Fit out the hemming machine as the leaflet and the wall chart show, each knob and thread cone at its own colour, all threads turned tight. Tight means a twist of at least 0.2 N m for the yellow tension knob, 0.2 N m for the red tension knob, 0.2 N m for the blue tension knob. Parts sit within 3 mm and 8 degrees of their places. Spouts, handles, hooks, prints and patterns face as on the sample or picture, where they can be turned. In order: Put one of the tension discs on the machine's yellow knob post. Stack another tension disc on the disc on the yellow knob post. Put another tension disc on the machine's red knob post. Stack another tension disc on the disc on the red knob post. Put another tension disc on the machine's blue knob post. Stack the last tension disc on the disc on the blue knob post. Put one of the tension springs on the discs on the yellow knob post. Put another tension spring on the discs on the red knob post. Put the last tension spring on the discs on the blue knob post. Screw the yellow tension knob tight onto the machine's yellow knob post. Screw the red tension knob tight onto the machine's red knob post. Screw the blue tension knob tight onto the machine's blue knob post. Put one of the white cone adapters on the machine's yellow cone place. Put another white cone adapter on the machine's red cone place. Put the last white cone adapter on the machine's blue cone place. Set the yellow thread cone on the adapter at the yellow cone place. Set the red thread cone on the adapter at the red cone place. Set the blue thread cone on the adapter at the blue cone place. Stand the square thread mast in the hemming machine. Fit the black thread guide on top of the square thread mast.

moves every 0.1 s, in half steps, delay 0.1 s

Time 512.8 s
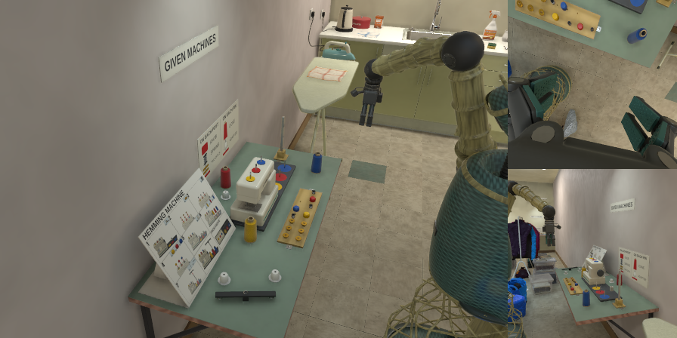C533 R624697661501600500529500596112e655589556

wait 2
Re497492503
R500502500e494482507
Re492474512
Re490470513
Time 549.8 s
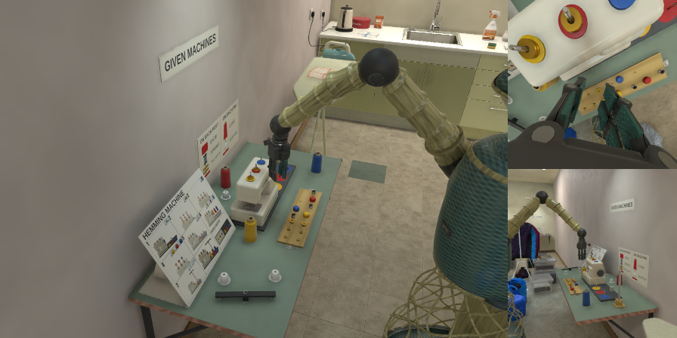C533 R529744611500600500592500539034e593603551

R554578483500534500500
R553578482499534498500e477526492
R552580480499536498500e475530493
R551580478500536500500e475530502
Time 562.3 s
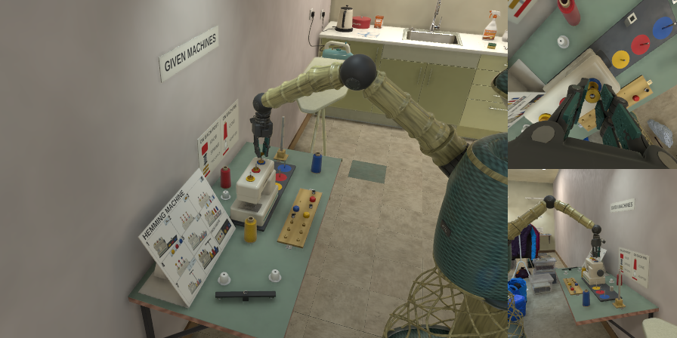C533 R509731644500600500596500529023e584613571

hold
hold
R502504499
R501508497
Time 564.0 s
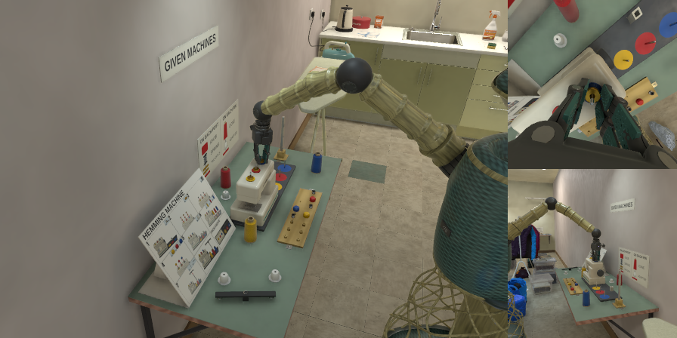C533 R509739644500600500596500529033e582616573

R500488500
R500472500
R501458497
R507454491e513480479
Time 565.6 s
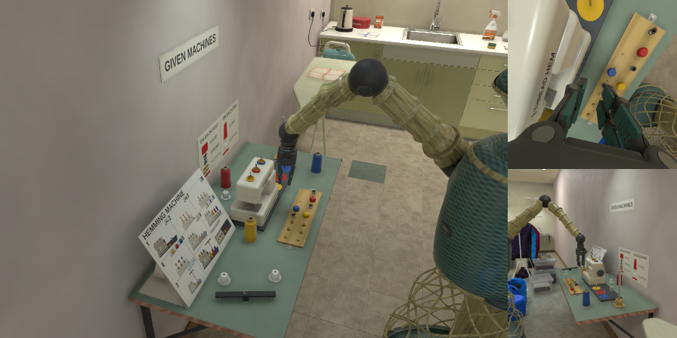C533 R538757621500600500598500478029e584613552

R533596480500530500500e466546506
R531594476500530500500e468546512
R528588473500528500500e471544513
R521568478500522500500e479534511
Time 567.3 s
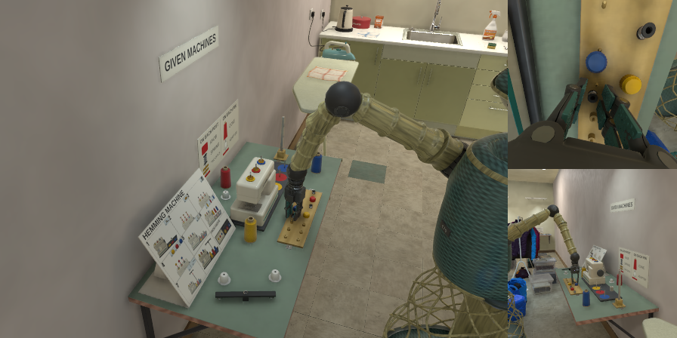C533 R547794613501600500586499449029e572631558

R502500499501500502472
hold
R500498500
hold
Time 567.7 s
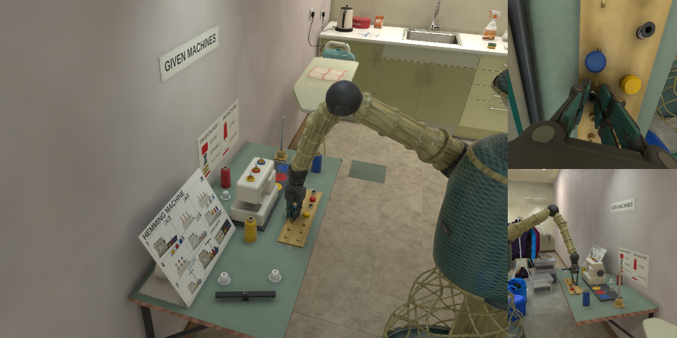C533 R547794613500600500586500449012e572630559

R499496498
R500478500e505492481
R496456500e513480468
R481432491
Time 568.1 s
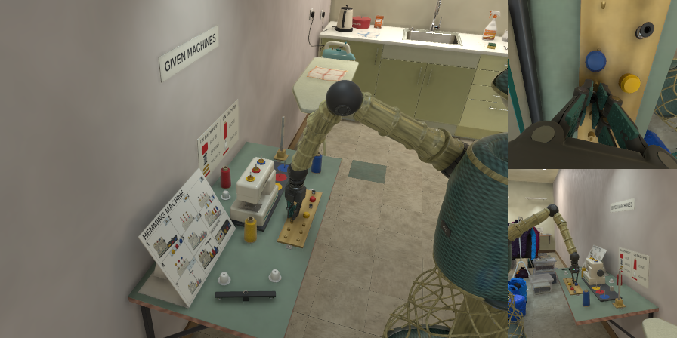C533 R547791614500600500586500449011e574628556

R467418484
R457408481
R455408480499500498500
R453406481e528478438
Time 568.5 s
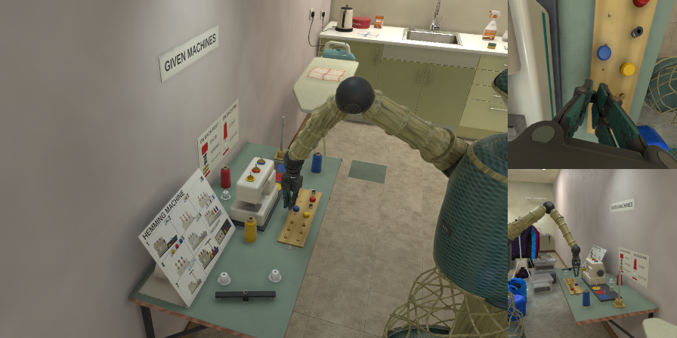C533 R539773610500600500586501449011e580620543

R451406482e528482442
R448408481
R446410482e529470481
R443412483e527464502
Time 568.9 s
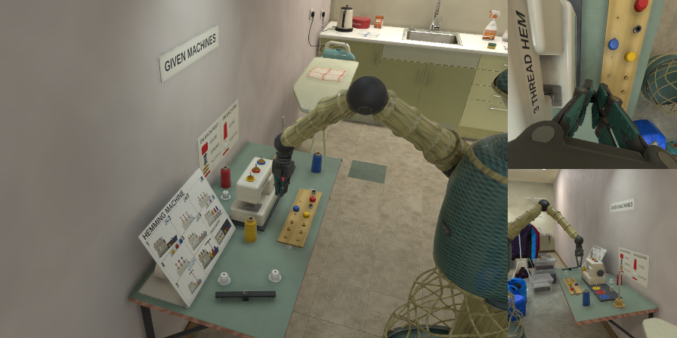C533 R528752606500600500586500448011e587615533

R439412485
R433418490
R428428498
R420452512
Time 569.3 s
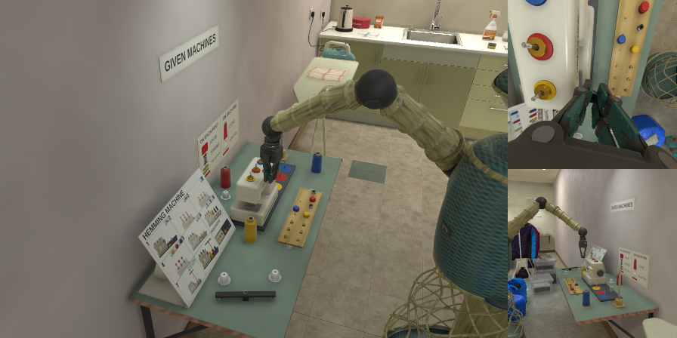C533 R514734603500600500586500448011e589612533

R420474526
R436496529
R456508525
R480508513
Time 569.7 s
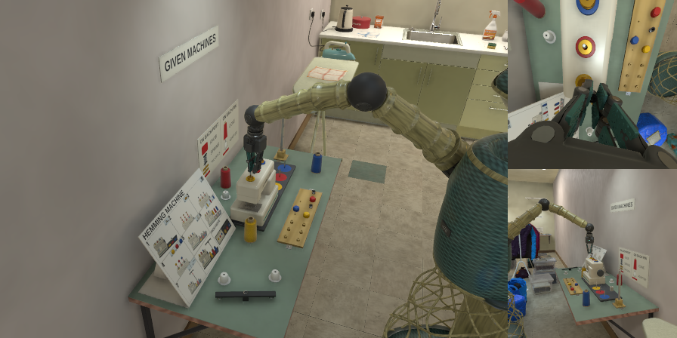C533 R499729609501600500586499448011e582618541

hold
hold
hold
R499504498
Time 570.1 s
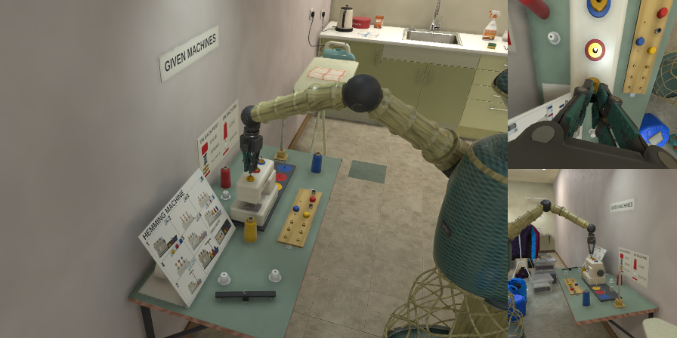C533 R497730610500600500586500448011e582619541

R497510499
R498516501
R500520500
R500516500e492512497
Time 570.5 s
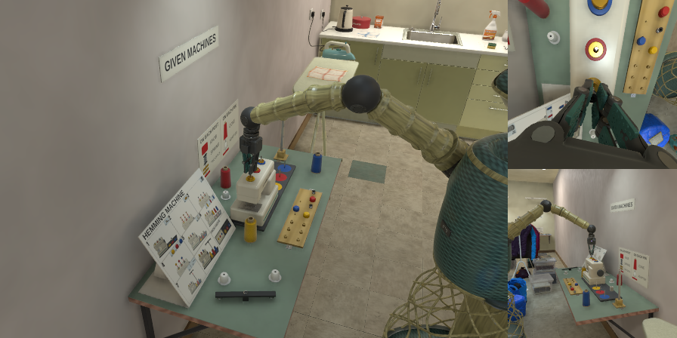C533 R497732610500600500586500448011e581620542

R497512499
R498506496
R500502496
R502502495
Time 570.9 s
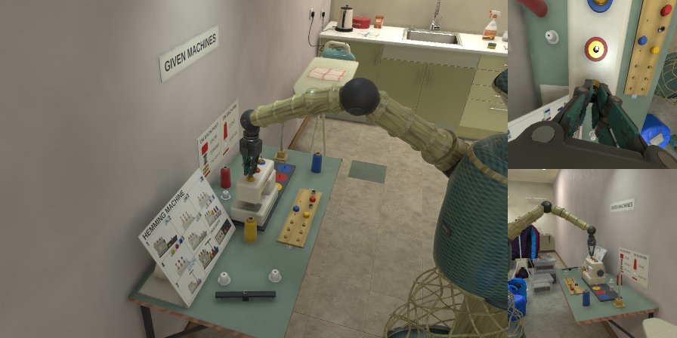C533 R497735610500600500586500448011e580621541

R504500498
R500500500
R496500502
R496500500
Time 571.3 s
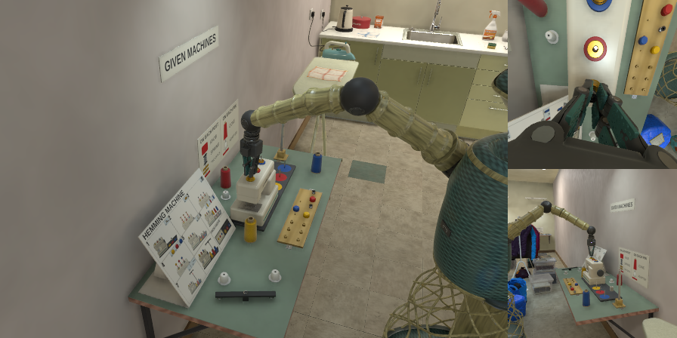C533 R497735610500600500586500448011e580621541

R497502499
R499510498
R501518497
R502520499
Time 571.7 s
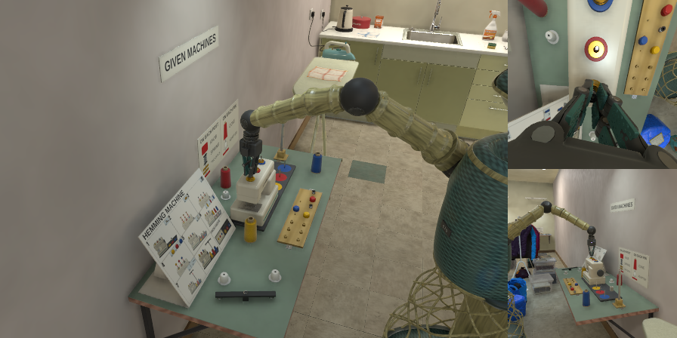C533 R497735610500600500586500448011e580622541

hold
hold
R499510498
R499500498
hold
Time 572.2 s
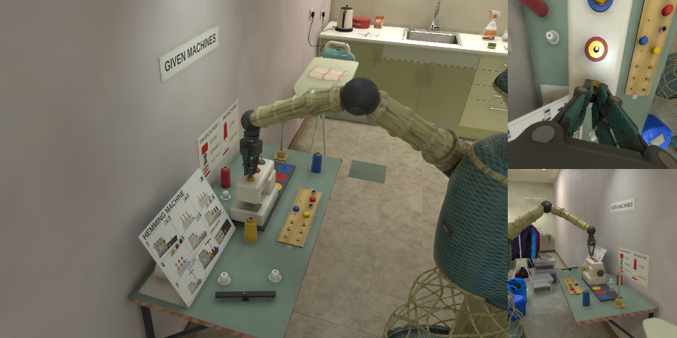C533 R497735610500600500586500448011e580621541

R497500499
R498500496
R500500496
R503500497
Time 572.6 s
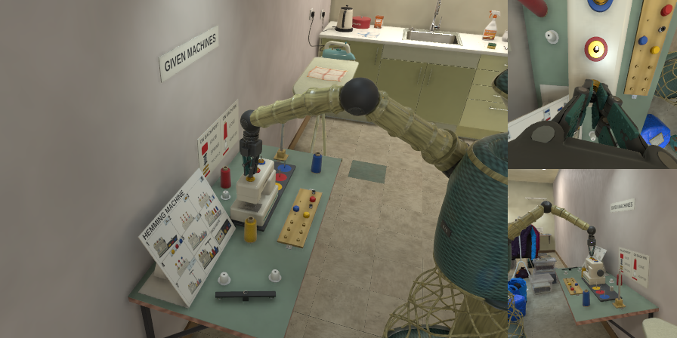C533 R497735610500600500586500448011e580621541

hold
R500502500
R496502502
hold
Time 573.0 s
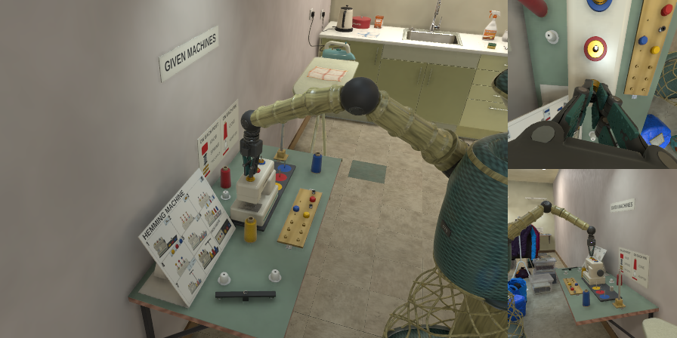C533 R497735610500600500586500448011e580621542

R497502497
R500502496
R502504495
R501512497
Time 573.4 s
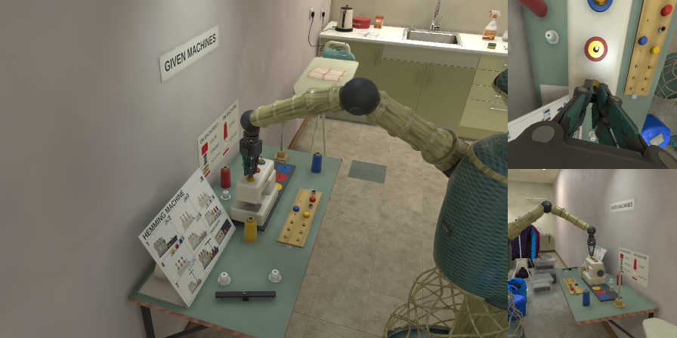C533 R497735610500600500586500448011e580621541

R500518500
R499520498
R500520500
hold
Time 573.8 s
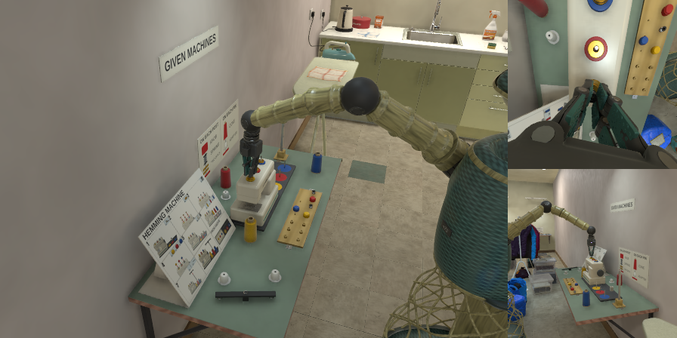C533 R497735610500600500586500448011e580621542

hold
R499510498
R499500498
R497498499
R497500499
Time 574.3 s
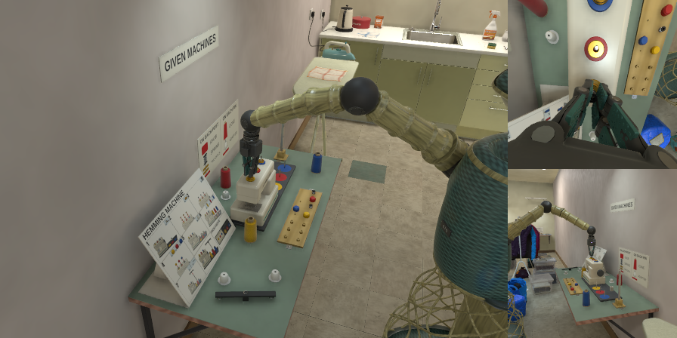C533 R497735610500600500586500448011e580621542

R498500496
R499500494
R503500497
R506502498
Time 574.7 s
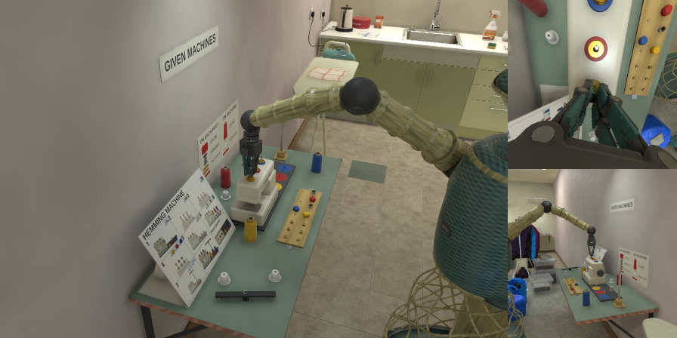C533 R497735610500600500586500448011e580621541

R502502499
R496502502
hold
R497502497
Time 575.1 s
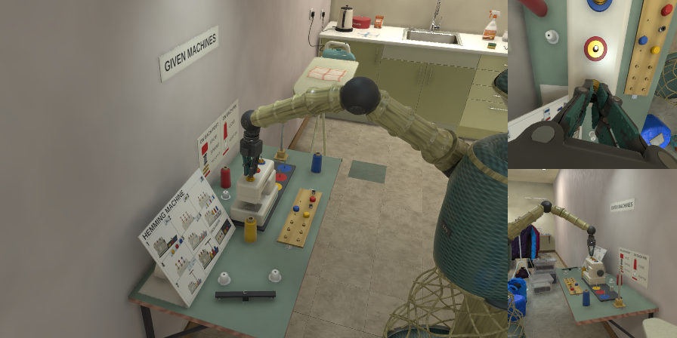C533 R497735610500600500586500448011e580621542

R499502494
R504504494
R503512497
R499518498
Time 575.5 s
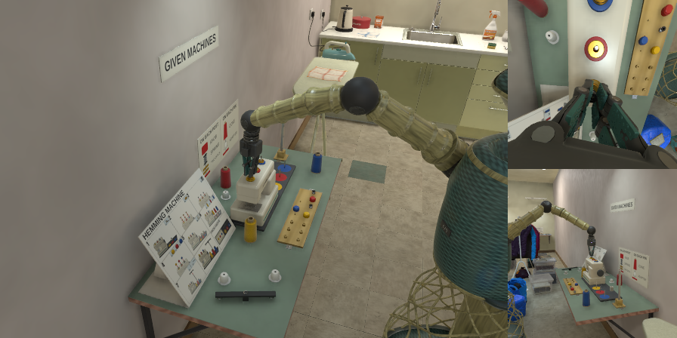C533 R497735610500600501586501448011e580621541

R499520498
hold
hold
R499510498
R499500498e500502496
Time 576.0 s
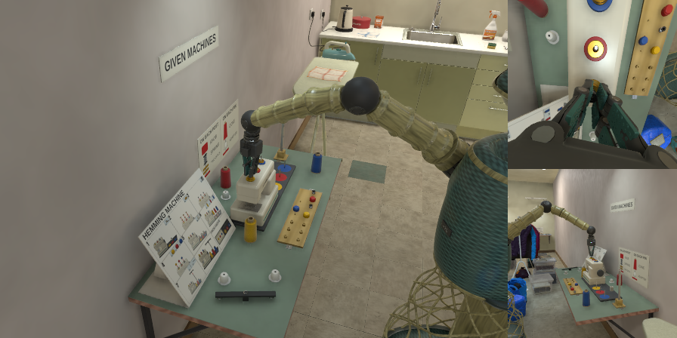C533 R497735610500600501586501448011e580621542

R497498499
R496500500
R498500494
R501500493
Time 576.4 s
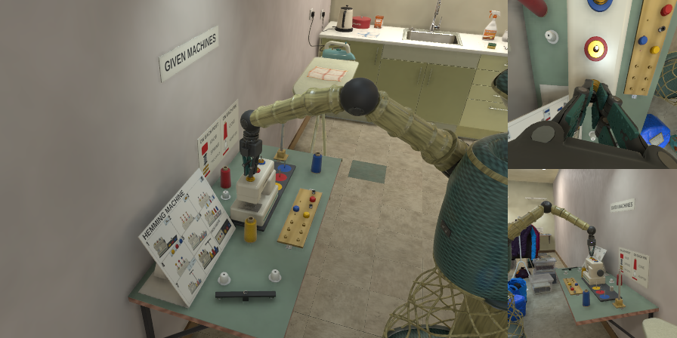C533 R497735610500600500586500448011e580622541

R505500496
R506502498
R502502499
R498502501
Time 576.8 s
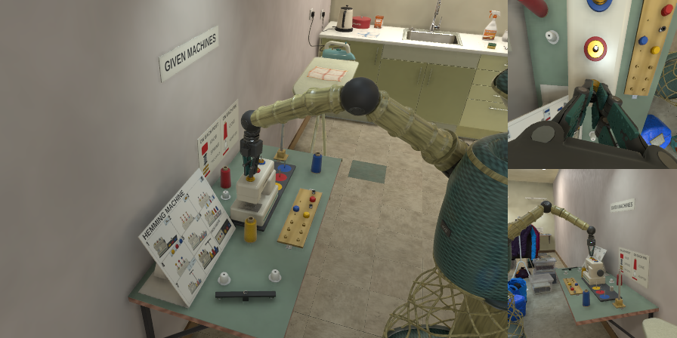C533 R497735610500600500586500448011e580621541

R496502500
R496502495
R499502494
R503504492
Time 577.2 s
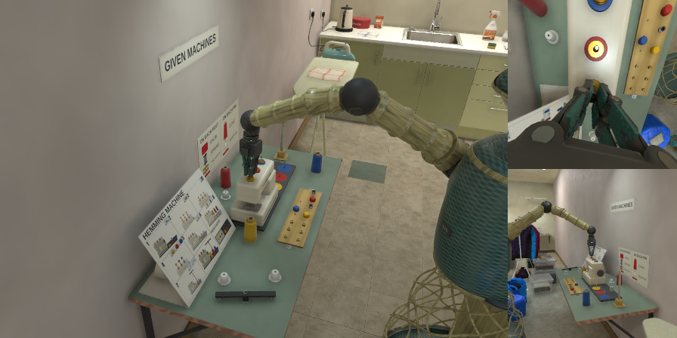C533 R497735610500600500586500448011e580621541

R505512496
R500518496
R498520496
hold
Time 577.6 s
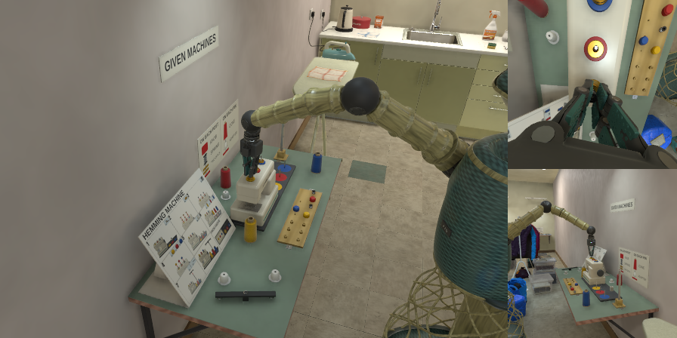C533 R497735610500600501586501448011e580621541

hold
R499508498
R499498498
R500496500
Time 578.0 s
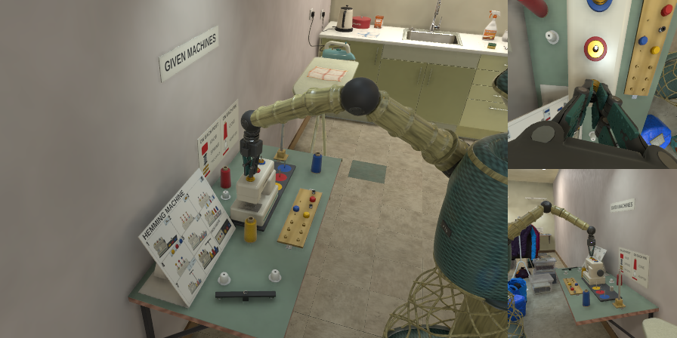C533 R497735610500600500586500448011e580621541

R502498499
R502500499
R500504500
R500512500
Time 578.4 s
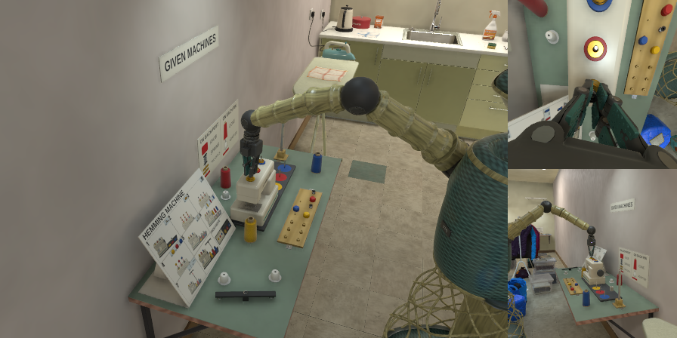C533 R497735610500600500586500448011e580621542

R500518500
R502520499
hold
hold
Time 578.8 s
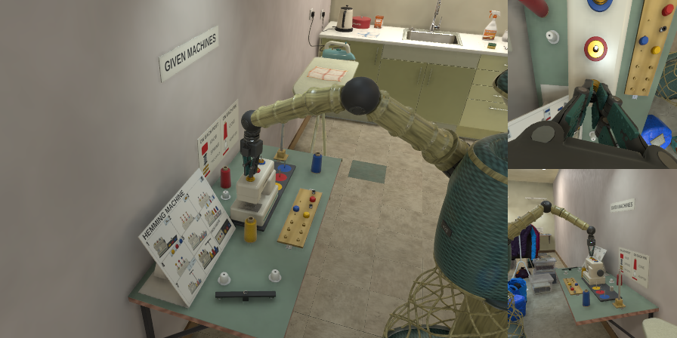C533 R497735610499600500586501448011e580621542

R500508500
R500496500
R502494499
R502494499
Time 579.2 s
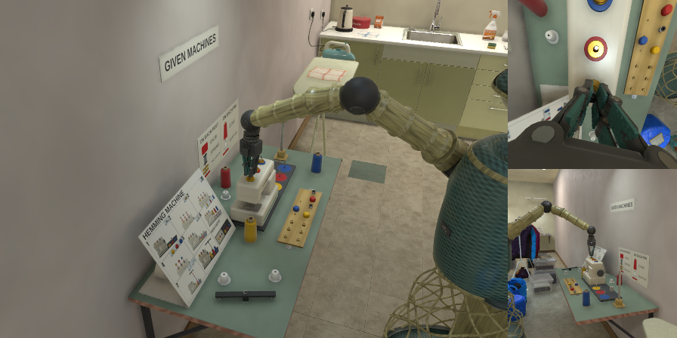C533 R497734610500600500586500448011e581621542

hold
hold
R500502500
R498504501
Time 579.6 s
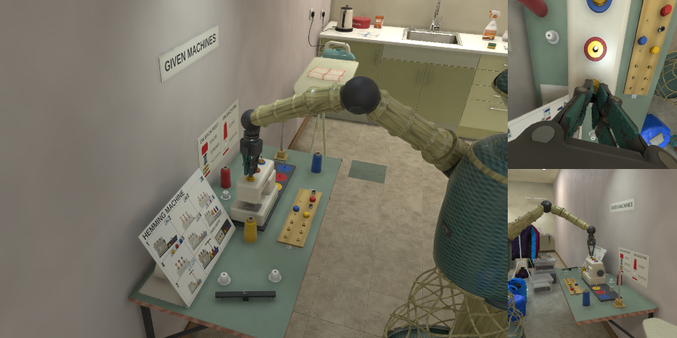C533 R497734610500600500586500448011e581621542

R500504500
R500504500
hold
R501502502
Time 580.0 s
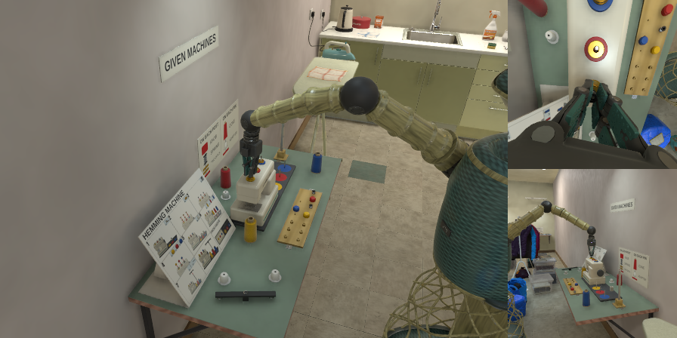C533 R497735610500600500586500448011e580621542

hold
R502504499
R499510498
R499514498
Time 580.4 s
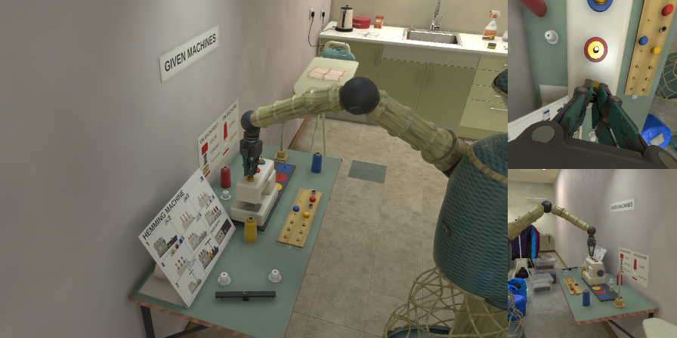C533 R497736610500600500586500448011e580621542

hold
hold
hold
hold
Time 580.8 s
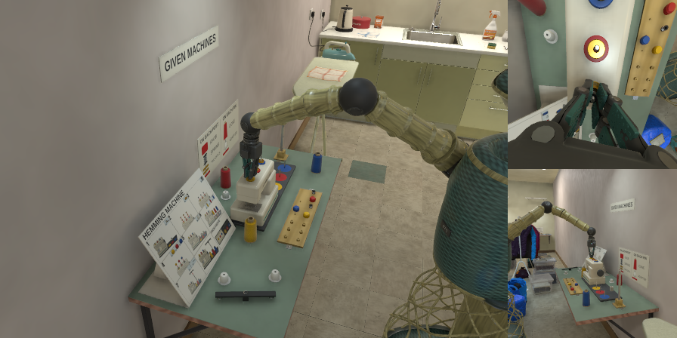C533 R497737610500600500586500448011e580622542

R500500500500500500512
R500498500
R502494499
R502488499
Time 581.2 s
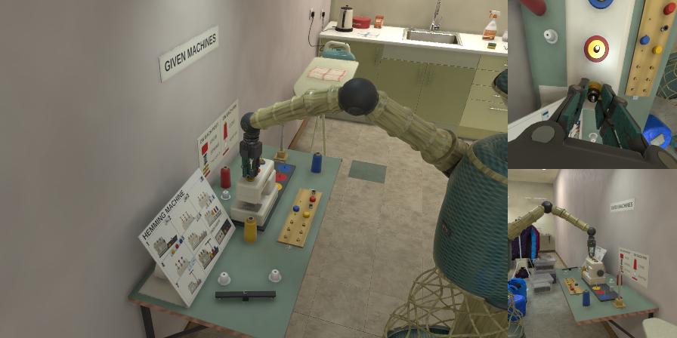C533 R497737610500600500586500448023e580622542

R502474499e505494491
R499462498
R499456498
R500460500
